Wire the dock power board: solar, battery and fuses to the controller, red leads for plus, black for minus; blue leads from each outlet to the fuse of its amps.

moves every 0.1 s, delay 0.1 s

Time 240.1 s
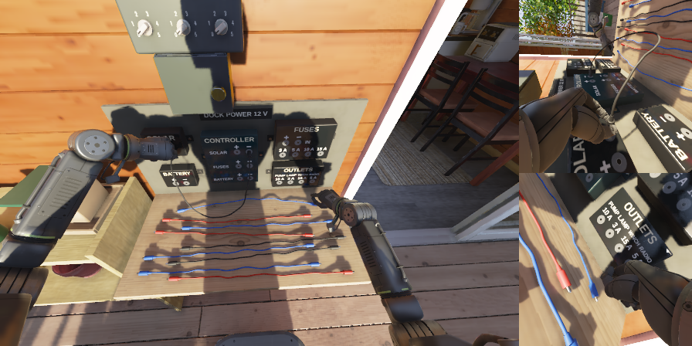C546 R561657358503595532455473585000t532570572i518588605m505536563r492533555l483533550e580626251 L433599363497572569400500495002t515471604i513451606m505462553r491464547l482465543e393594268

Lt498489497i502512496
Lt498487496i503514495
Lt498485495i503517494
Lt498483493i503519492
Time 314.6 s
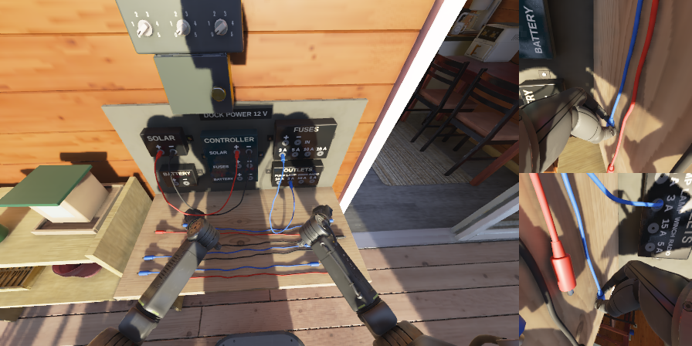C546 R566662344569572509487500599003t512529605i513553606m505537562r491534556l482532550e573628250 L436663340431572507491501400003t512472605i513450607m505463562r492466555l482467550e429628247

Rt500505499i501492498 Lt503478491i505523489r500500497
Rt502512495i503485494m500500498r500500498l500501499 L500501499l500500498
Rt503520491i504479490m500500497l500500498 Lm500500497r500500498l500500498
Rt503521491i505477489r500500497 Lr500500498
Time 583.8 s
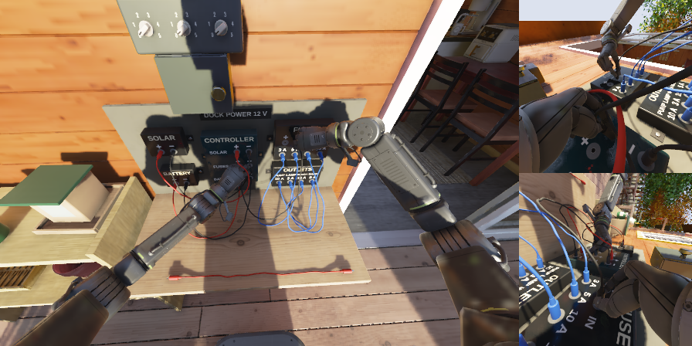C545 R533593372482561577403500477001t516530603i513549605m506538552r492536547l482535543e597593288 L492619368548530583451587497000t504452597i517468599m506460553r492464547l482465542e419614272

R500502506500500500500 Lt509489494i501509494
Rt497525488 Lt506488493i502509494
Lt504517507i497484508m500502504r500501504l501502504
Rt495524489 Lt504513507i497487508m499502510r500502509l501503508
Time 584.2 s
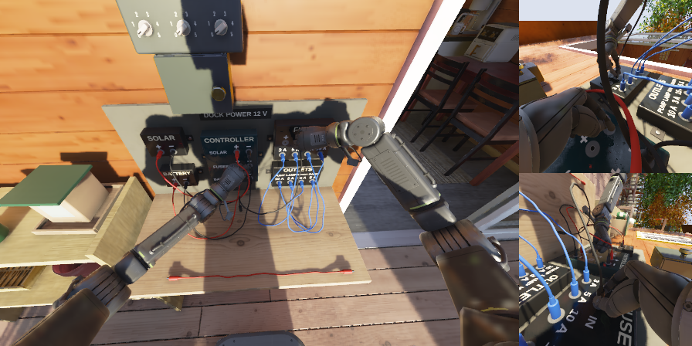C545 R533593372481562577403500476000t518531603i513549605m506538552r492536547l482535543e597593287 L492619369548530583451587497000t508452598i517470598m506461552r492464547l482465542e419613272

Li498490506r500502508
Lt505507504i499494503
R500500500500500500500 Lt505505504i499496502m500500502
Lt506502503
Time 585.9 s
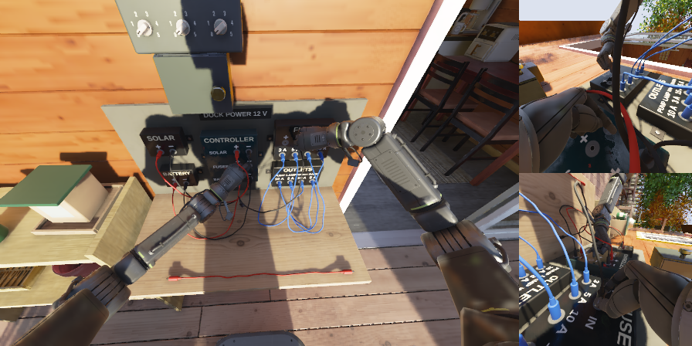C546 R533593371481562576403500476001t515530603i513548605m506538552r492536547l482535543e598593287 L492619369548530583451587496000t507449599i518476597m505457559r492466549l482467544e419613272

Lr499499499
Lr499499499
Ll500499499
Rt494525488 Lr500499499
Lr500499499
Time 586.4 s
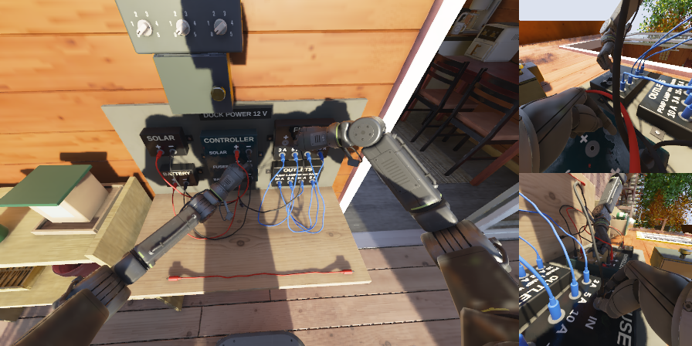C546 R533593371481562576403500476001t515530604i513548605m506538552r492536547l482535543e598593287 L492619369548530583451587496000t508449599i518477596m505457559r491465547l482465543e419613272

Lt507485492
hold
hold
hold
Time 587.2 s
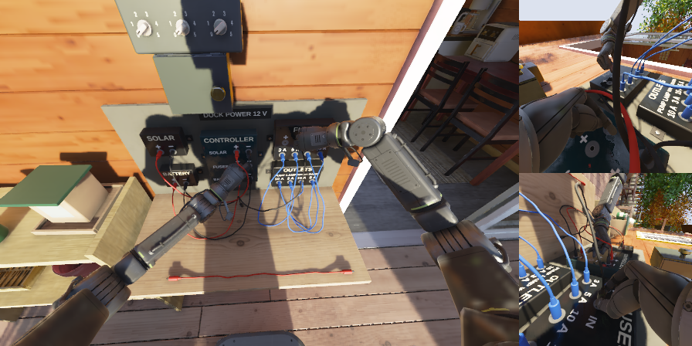C546 R533593371481562576403500477001t513530603i513548605m506538552r492536547l482535543e598593287 L492619369548530583451587496000t508449599i518478595m505457559r491464547l482465543e419613272

hold
hold
hold
hold
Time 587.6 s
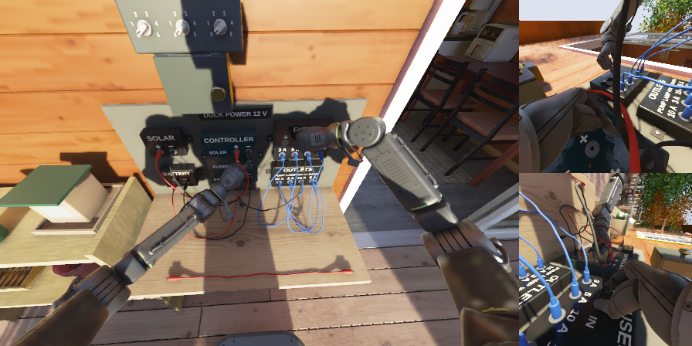C546 R533593371481562576403500477001t512530603i514548605m506538552r492536547l482535543e598593287 L492619369548530583451587496000t508449599i518478595m505457559r491464547l482465543e419613272

hold
hold
hold
Rt500525489
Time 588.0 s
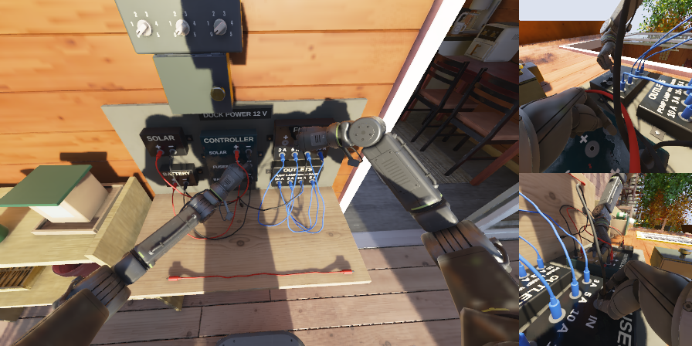C546 R533593371481562576403500477001t510529603i514548605m506538552r492536547l482535543e598593287 L492619369548530583451587496000t508449599i518478595m505457559r491464547l482465543e419613272

hold
Rt503525489
hold
Li502507494
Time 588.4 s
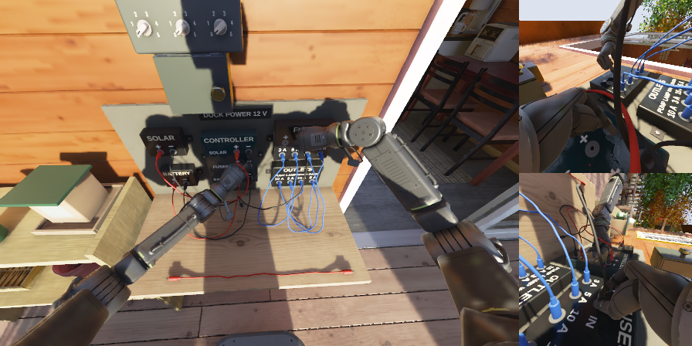C546 R533593371482562577403500477001t509529603i514547605m506538552r492536547l482535543e598593287 L492619369547530583451587496000t508449599i518479595m505457559r491464547l482465543e419613272

hold
hold
Rt505526489i505474485
hold
hold
Li501506495
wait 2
Rt506526488
hold
Li502507495
hold
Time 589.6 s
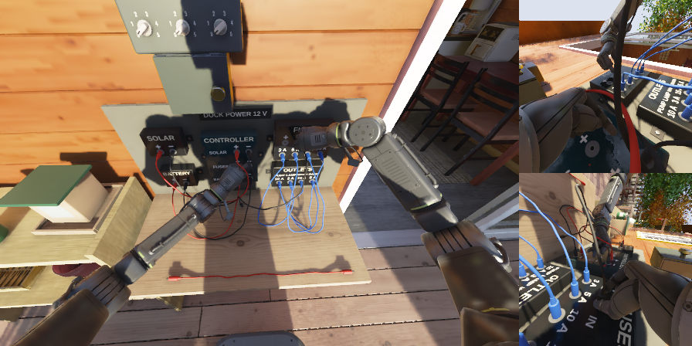C546 R533593371482562577403500477001t510529603i514547605m506538552r492536547l482535543e598593287 L492619369548530583451587496000t508449599i518477596m505457559r491464547l482465543e419613272

hold
Li502509492
Rt507526488
Li502508493
Li501506495
Li501506496
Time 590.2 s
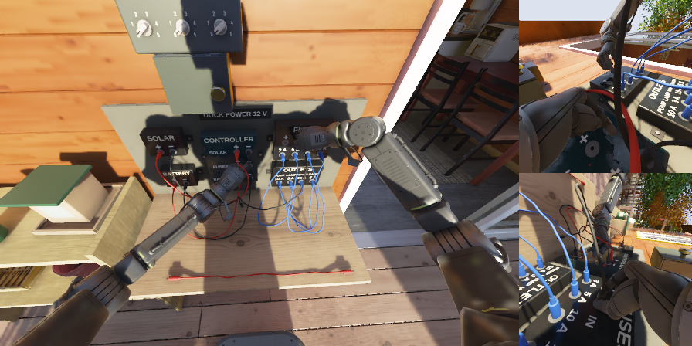C546 R533593371482562577403500477001t511528604i514547605m506538552r492536547l482535543e598593287 L492619369547530583451587496000t508449599i518479594m505457559r491464547l482465543e419613272

hold
Lt507485491i502507494
Li502510492
hold
Lt507486492i502507494
hold
Rt507527488i505475486
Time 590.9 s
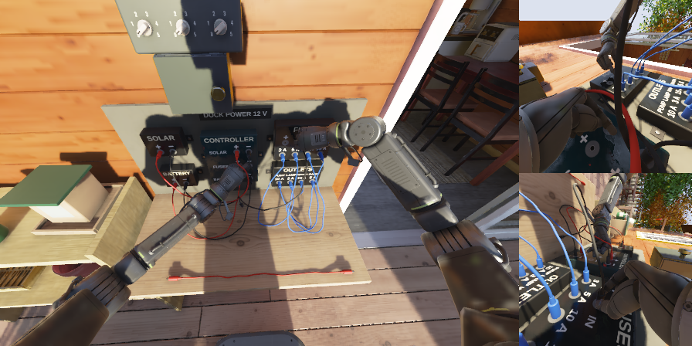C546 R533593371481562577403500477002t511528604i514547605m506538552r492536547l482535543e598593287 L492619369548530583451587496000t508448599i518479594m505457559r491464547l482465543e419613272

Li501506495
Li501506496
hold
Li502508494
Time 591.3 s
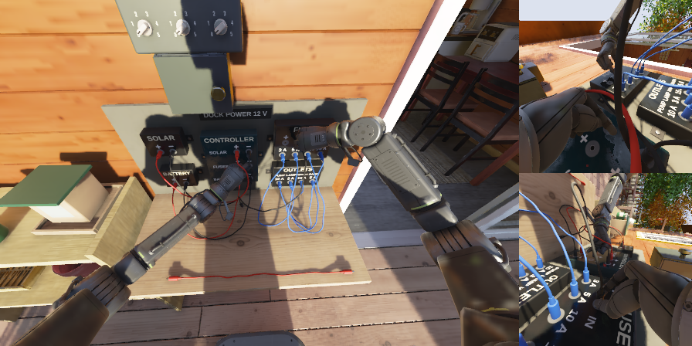C546 R533593371481562577403500476002t514528604i514547605m506538552r492536547l482535543e598593287 L492619369547530583451587496000t508448599i518476597m505457559r491464547l482465543e419613272

Li503511491
hold
Li502510492
Li502508494
hold
Li502509493
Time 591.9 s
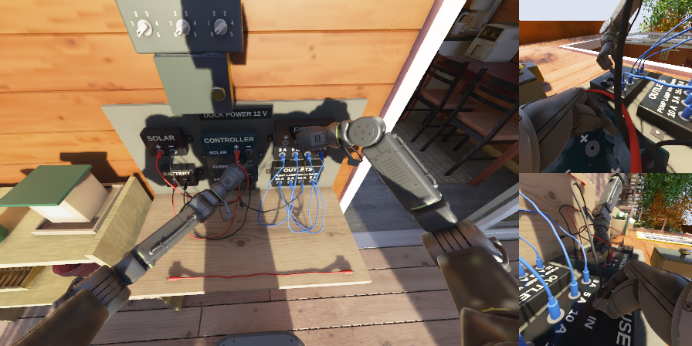C546 R533593371481562577403500476002t514528604i514547605m506538552r492536547l482535543e598593287 L492619369547530583451587496000t508448599i518479594m505457559r491464547l482465543e419613272

Rt503527487 Li502510492
hold
hold
hold
Li502508493
hold
Li502507494
Li501505496
hold
hold
Li501506496
hold
Rt502527488 Li502508494
Li502511491
Li503511491
hold
Li502508494
hold
hold
Li502510492
hold
hold
Li502509493
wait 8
R500501503500499500500t502529486i506473485
R500501504500497500500t502530485i506473484
R500501505i506472484
R500501505500497500500
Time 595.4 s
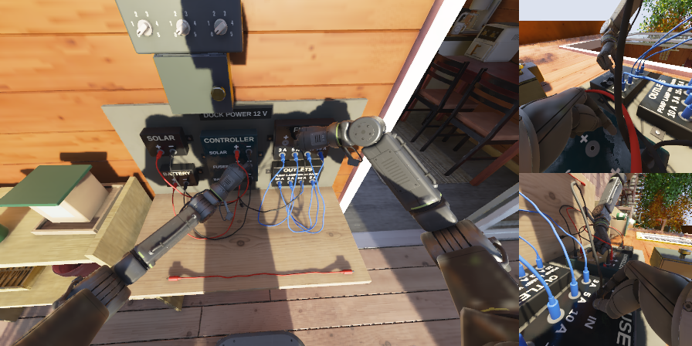C546 R533593371480562576403500475002t514529604i514547605m506538552r492536547l482535543e597593287 L492619369547530583451587496000t508448599i518478596m505457559r491464547l482465543e419613272

Li502508494
hold
hold
Li502510492
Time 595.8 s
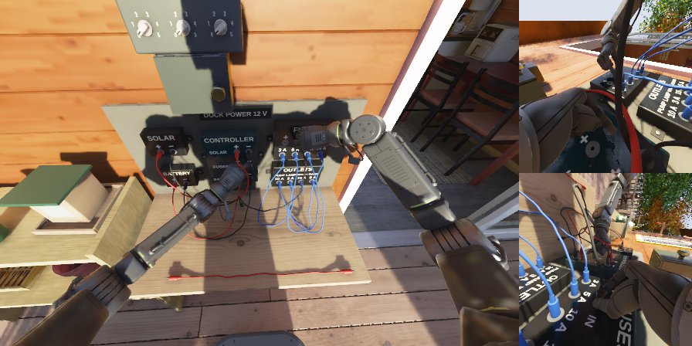C545 R533593372479562576404500473001t514529604i514547605m506538552r492536547l482535543e597593288 L492619369548530583451587497000t508448598i518476597m505457559r491464547l482465543e419613272

R499500500
hold
Li502509493
Li502508493
R499500501
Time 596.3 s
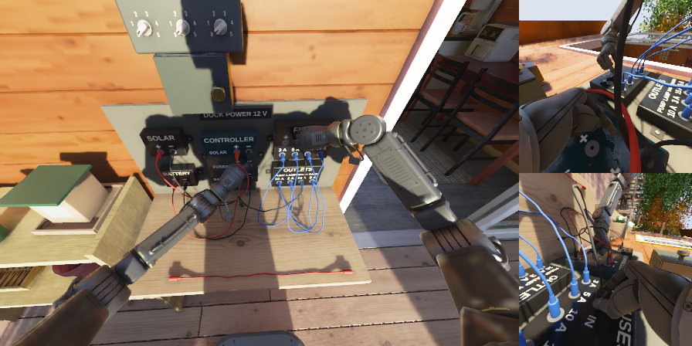C546 R533593371479562576404500473001t514529604i514547605m506538552r492536547l482535543e597593287 L492619369548530583451587496000t508448598i518477596m505457559r491464547l482465543e419613272

Rt501529486i506472483
Li501505496
hold
hold
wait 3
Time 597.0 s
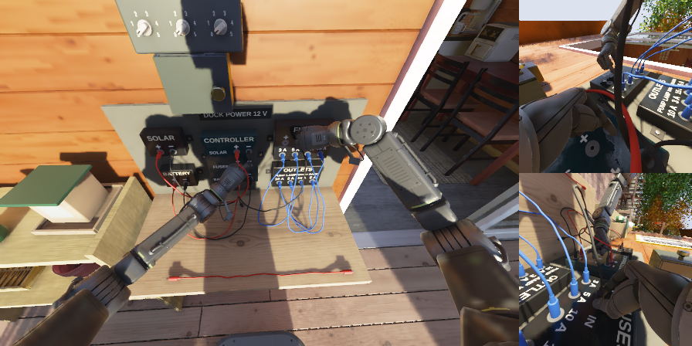C546 R533593371479562576404500473001t514529604i514547605m506538552r492536547l482535543e598593287 L492619369547530583451587496000t509448599i518479594m505457559r491464547l482465543e419613272

hold
hold
hold
hold
hold
hold
hold
hold
hold
hold
hold
hold
hold
Li501506496
hold
Li502507494
Li502510491
Li502509492
Li501506496
Li501504497
hold
Li502509493
Li501506495
hold
Li502508494
Li501506495
hold
Li502508493
Li501506495
hold
Li501505496
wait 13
Rt500529486
hold
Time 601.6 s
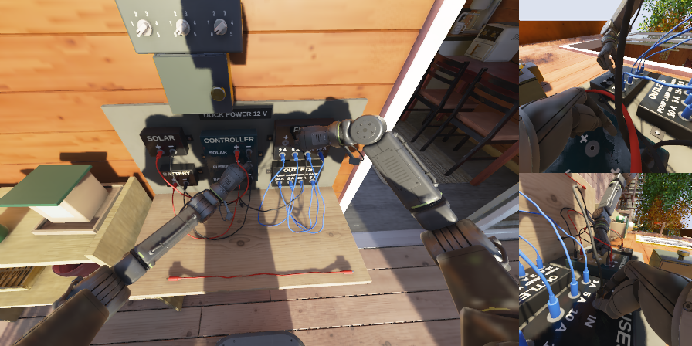C546 R533593371479562576404500473001t513529604i514547605m506538552r492536547l482535543e598593287 L492619369547530583451587496000t509448598i518479594m505457559r491464547l482465543e419613272

hold
hold
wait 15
Li501505496
hold
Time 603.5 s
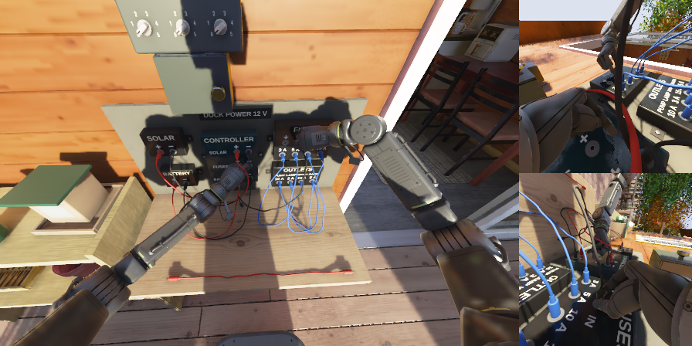C546 R533593371479562576404500473001t513529604i514547605m506538552r492536547l482535543e598593287 L492619369547530583451587496000t509448598i518479594m505457559r491464547l482465543e419613272

hold
hold
hold
hold
hold
hold
hold
hold
hold
hold
hold
hold
hold
hold
hold
hold
hold
hold
hold
Rt502529486
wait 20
R499500500t501521491i504479490 Lt506487493i501504497
R499500498t500506498i501494498 L499500499t504497498i499496503r500500501l500500501
Rt500499500i500501500 L499500498t502513504i496479510m500504501r500501503l500501502
Rt500499500i500501500 Lt501524505i495470511m500506503r500501505l500502504
R499500498501500500500t500499500i500501500 L500499497t501524505i495471510m500504503r500501504
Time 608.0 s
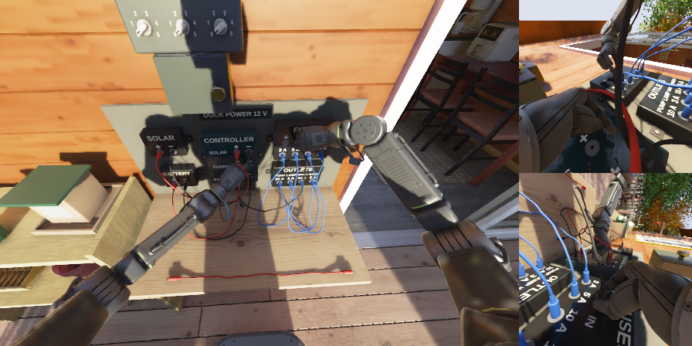C546 R533593370479562576404500473004t513527604i513549605m506538552r492536547l482535543e598593286 L492619368547530583451587496000t508452600i517473597m505459560r492465549l482466544e419613271

R499500498503501500500t500498500i500502500 L500499497m500503502
R499502497508504501500t500495500i500506500m500500502r500500501l500500501 L500499496t503510502r500500502l501500501
R499503496513507502500i499506500m500499504r500499503l500499503 Lt504504501l501500501
R499504495518509503500t500497500m500497505r500498506 L500499496r500500502l500500501
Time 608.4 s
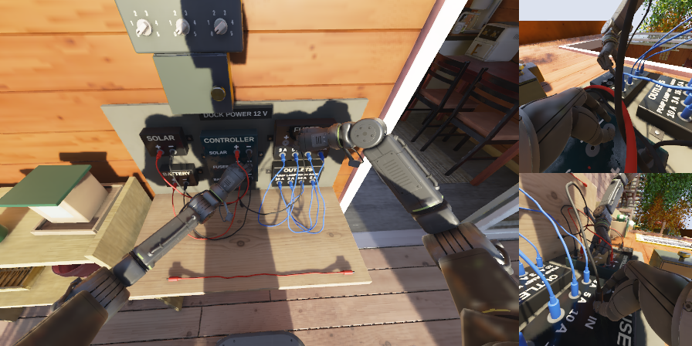C546 R533593370480558579403500475010t513523604i513553605m506538554r492536547l481535543e598593285 L492619367547530583451587496005t509473604i513449606m505463563r492465552l482467547e419614270

R499505494521510503500m500499505l501499504 Ll500500501
R499505494522510504500r500500503l500500503 L500499496t501500500i500499500r500500502l500500501
R498504494522510504500m500501503r500500503 Li500498500l500500501
R498504495521510503500m500501503r500500502l500500501 L500500497l500500501
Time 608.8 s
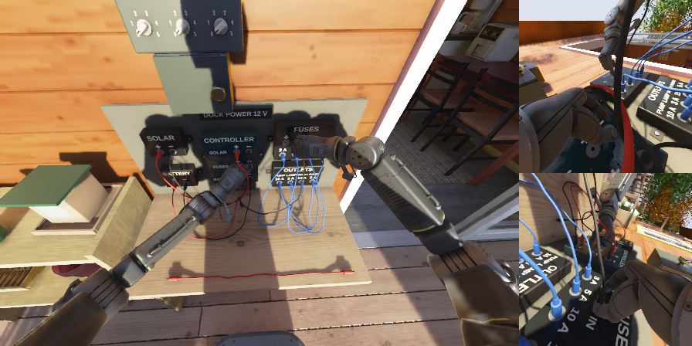C546 R533595369487540591401501485012t513522604i513556605m506536559r492534553l482534548e600599278 L492619367548530583451587496006t512474605i513448606m505463563r492466554l482467548e418614270

R498503495518509503500m500500502r500500502l501499502 Lr500501501l500500501
R499502496513506502500m500500502
Ll501500501
hold
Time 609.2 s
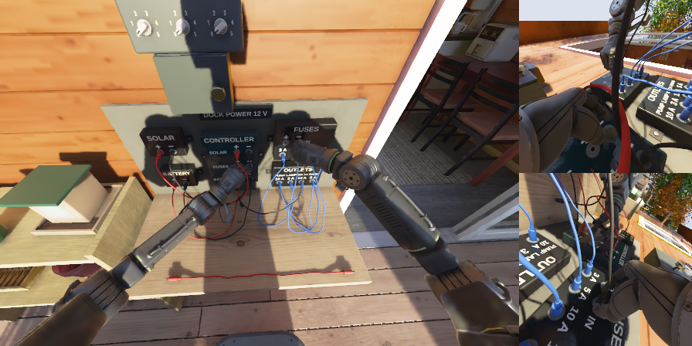C546 R533595369494523597400500494012t513521604i513556605m506536562r492534555l482533550e599606271 L492619366548530583451587496006t513474605i513447606m505463563r492466556l482467549e418614269

Li499499499
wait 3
Li499500501
L500499498
hold
hold
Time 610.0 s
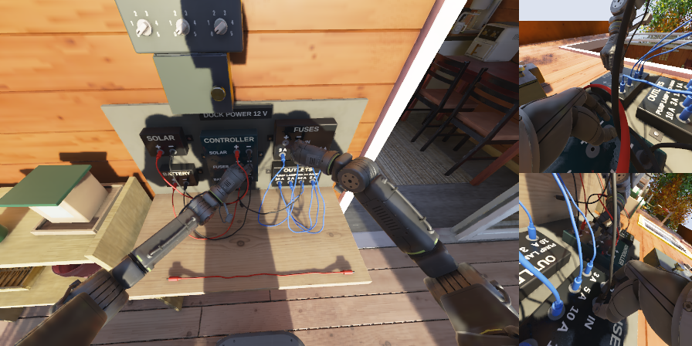C546 R533595369495522598400500495013t513521604i513556605m506536562r492534555l482533550e599607270 L492619366548530583451587496006t513474604i513447606m505463562r492466556l482467550e418614269

L500499498
Li500501500
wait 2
R500499498t500504501i501495500 Li500501499
R500499497
Rt500504500i500494500
Rt500505500i500495500
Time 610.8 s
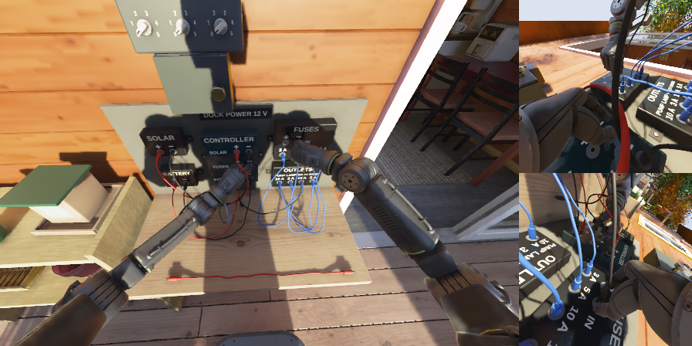C546 R533595368495522597400500495008t513524605i513553606m506536562r492534555l482533550e599607270 L492619366548530583451587496005t513474604i513448605m505463562r492466556l482467550e418614269

Rt500505500i500495500 Li499499500
Rt500505500i501494500
Rt500507498i501492497m500500499 Li499498501
Rt501514494i503485493m500500497r500500498l500500498
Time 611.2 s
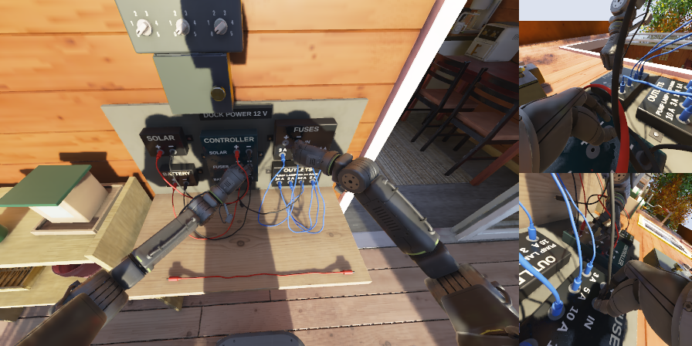C546 R533595368495522597400500495003t513527605i513549606m506536562r492534555l482533550e599607270 L492619366548530583451587496006t513474604i513448605m505463563r492466556l482467550e418614269

Rt502521491i504479489
Ri504480491m500500497r500500497l501500498
Rt502521492i503480491m500500497l501500498
Rr500500498
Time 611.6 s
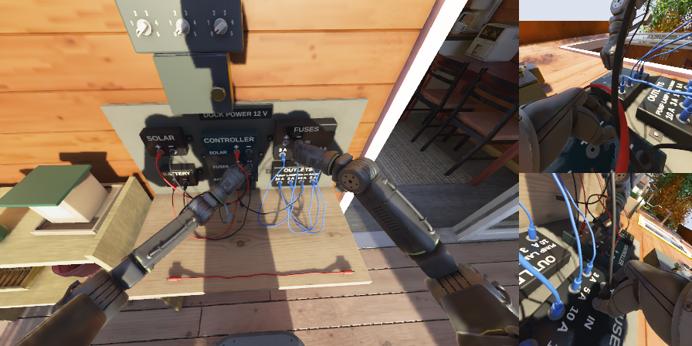C546 R533595368495522597400500495001t513528604i513548605m506537559r492534553l483533548e599607270 L492619366548530583451587496007t513474605i513447606m505463563r492466556l482467550e418614269

Rm500500497r500500498l500500498 Li500501500
hold
Rt502515495i502484494 Li500501499
Rt501505498i501495498m500500501
Rt500499500i500501500r500500501l500500501
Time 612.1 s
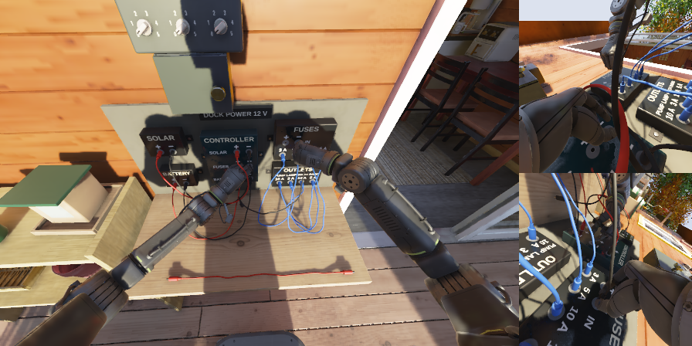C546 R533595368495522597400500495002t513528604i514548606m506537555r492534551l482533546e599607270 L492619366548530583451587496006t513474604i513448605m505463562r492466556l482467550e418614269

Rt500499500
Rt500498500i500501500 Li499499500
Rt500498500i500502500
Rt500497500i500503500 Li499499501
Rt500499500 Li499499501
Ri499502500m500500503r500500502l500500501
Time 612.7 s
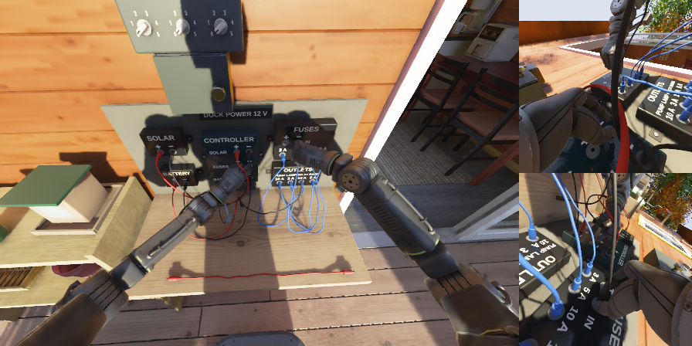C546 R533595368495522597400500495008t512524604i514552606m506537557r492534552l482533546e599607270 L492619366548530583451587496006t513474604i513447605m505463563r492466556l482467550e418614269

Rt500501500m500500504
Rm500500504l500500501
R499498498r500500502l500500501
R499497498m499500502l500500501 Li500500499
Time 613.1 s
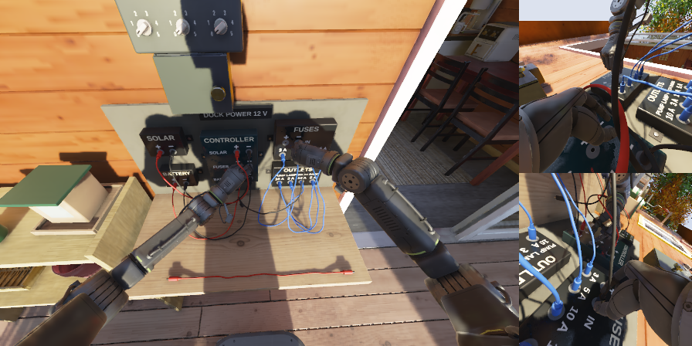C546 R533595368495522597400500495008t512525604i513553606m506536561r492534554l482533548e599607270 L492619366548530583451587496006t513474604i513447606m505463562r492466556l482467550e418614269

Rl500500501
Rl500500502
hold
hold
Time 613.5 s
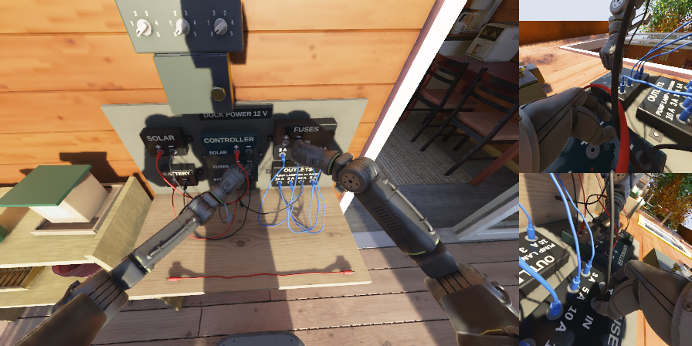C546 R533595368495522598400500495007t512525604i513553606m505536562r492534555l482533550e599607270 L492619366548530583451587496006t513474604i513448605m505463563r492466556l482467550e418614269

R500499499t500505500i500494500
hold
Rt500505500i501493500
Rt500503499i501494498 Li499499501
Rt501511496i502487495m500500498r500500499l501500499
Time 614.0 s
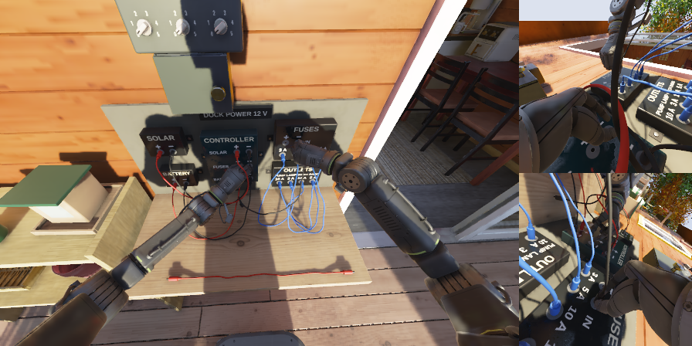C546 R533595368495522598400500495003t512528605i513550607m505536562r492534555l482533550e599607270 L492619366548530583451587496006t513474604i513448605m505463563r492466556l482467550e418614269

Rt502519493i503480491m500500497r500500497l501500498
Rt503522491i504479490
Rm501500497l501500498
Ri502479490r500500498l500500498 Li500501500
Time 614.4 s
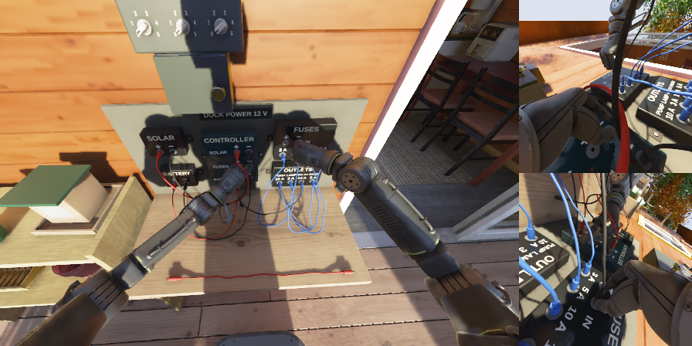C546 R533595368495522598400500495001t513529604i516548606m505537560r492534553l483533548e599607270 L492619366548530583451587496007t513474604i513447606m505463563r492466556l482467550e418614269

Ri503479490m500500497r500500498l500500498
Rr500500498l500500498 Li500501499
Rm500500497r499500498l500500498
hold
hold
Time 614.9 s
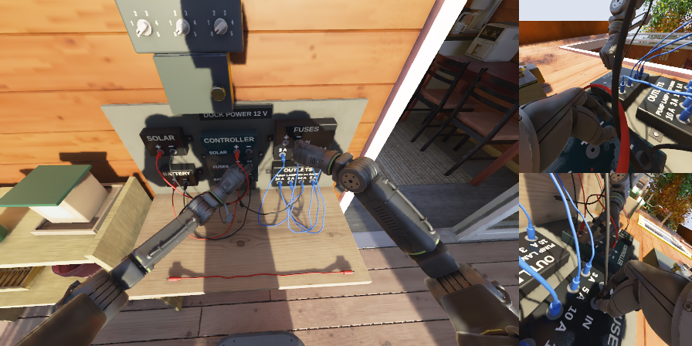C546 R533595368495522597400500495001t512529604i513548606m506537555r491533549l482533545e599607270 L492619366548530583451587496006t513474604i513448605m505463563r492466556l482467550e418614269

Rm500501498r500501498l500501499
R500498499498501500500 Li499499500
R499496500494502500500
R499494501491503499500
R499494502490503499500t504521492r500501499l500501499 Li499499501
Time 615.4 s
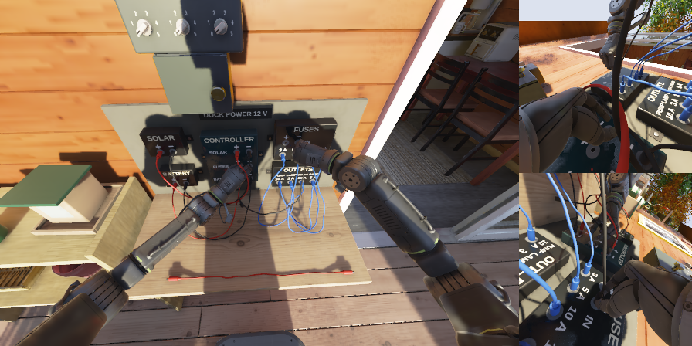C546 R533594368496525597400500496001t512529604i513548606m506538553r492534548l482534544e599607271 L492619366548530583451587496006t513474604i513448605m505463563r492466556l482467550e418614269

R499495504492503499500
R499497505 Li499499500
R499499506
hold
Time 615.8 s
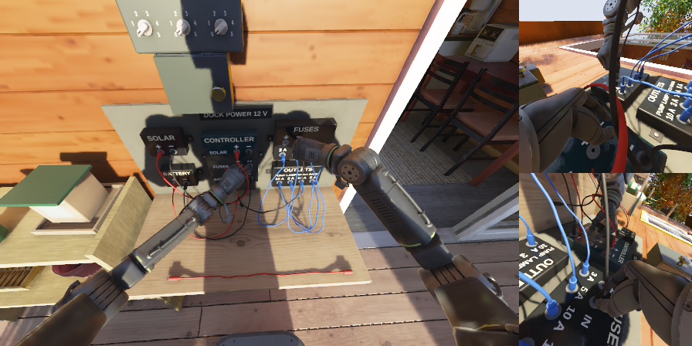C546 R533593369498532595400500498001t513529604i513547605m506538553r492535547l482535543e597606274 L492619366548530583451587496006t513474604i513447606m505463563r492466556l482467550e418614270

Li500499500
hold
hold
hold
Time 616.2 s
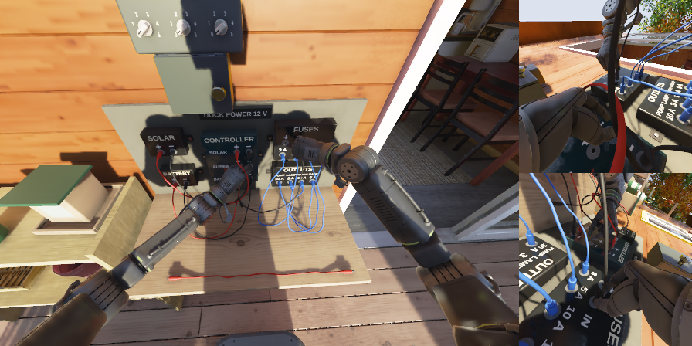C545 R533593370499533594400501498001t514529604i513547605m506538553r492535547l482535543e596606275 L492619367548530583451587496006t513474604i513447605m505463563r492466556l482467550e418614270

hold
R500500501t500511496i502490496r500501500 Li499500500
R500500500t499500500i500500501r500500499
R500500499t500499500i500501500r500499500
R500501498t500498500i500501499r500499500
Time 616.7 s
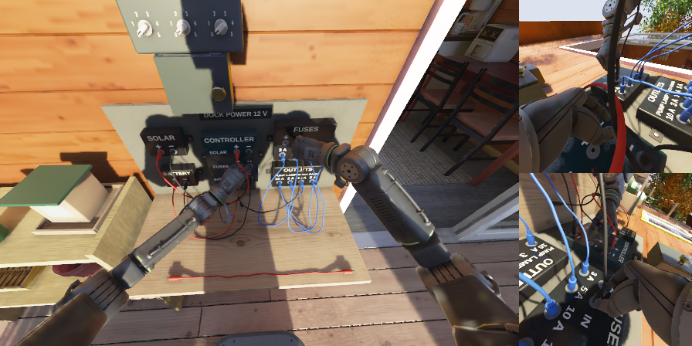C546 R533593369499533594400501499002t514529604i514548606m506538553r492535547l482535543e596606275 L492619366548530583451587496006t513474604i513447605m505463563r492466556l482467550e418614270

R500501497501499500500t501497500i500502499 Li500501500
R501502497502499500500t500497500i499503500
R501504499504497501500t500497500i499504500r500501500
R502506500505497501500i499504500m500499502r500500502l500500501
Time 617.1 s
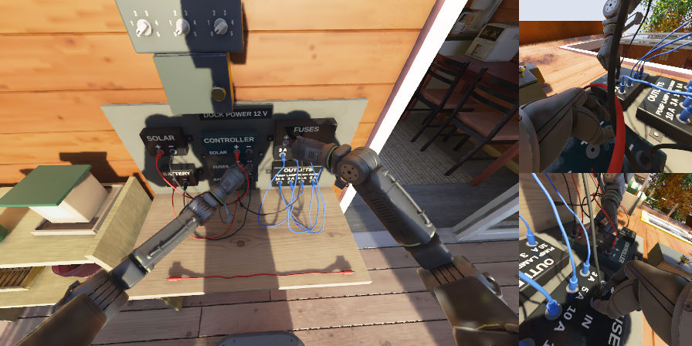C546 R533594369498532595400500498006t514526604i513550605m506538553r492534547l482535543e597606274 L492619366548530583451587496006t513474604i513448605m505463562r492466556l482467550e418614269

R502505500505497501500t499499500m500498504r500499503l500499503 Li500499500
R501503500m500499506r500499506l501498504
Rm500500505l501499504
Rm500500504l500500503
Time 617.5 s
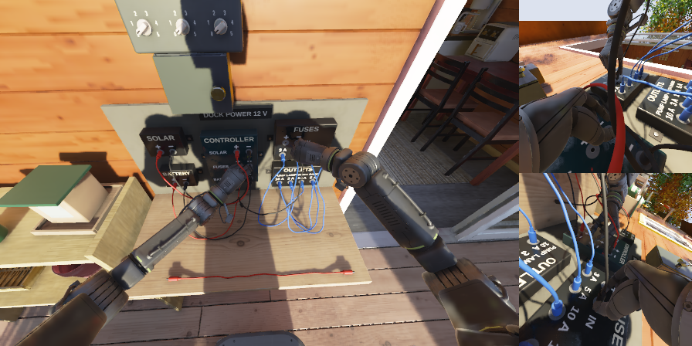C546 R533595369495528596400500495008t513524604i513554605m506536557r492534550l482534546e598606272 L492619366548530583451587496006t513474604i513448605m505463562r492466556l482467550e418614269

Rm500501503r500500502l500500502
Rm500500502r500500502
Rl500500501
R499499496l500500501
R499500494
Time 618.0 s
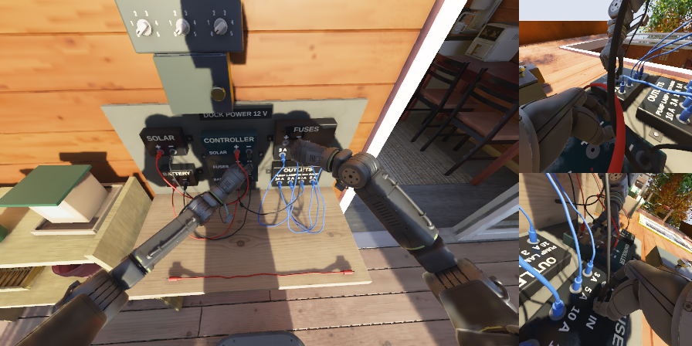C546 R533595369495527596400500495009t513524604i513554605m506536562r492534555l482533549e599606272 L492619366548530583451587496006t513474604i513447605m505463562r492466556l482467550e418614269

R499500494r500500501
hold
hold
hold
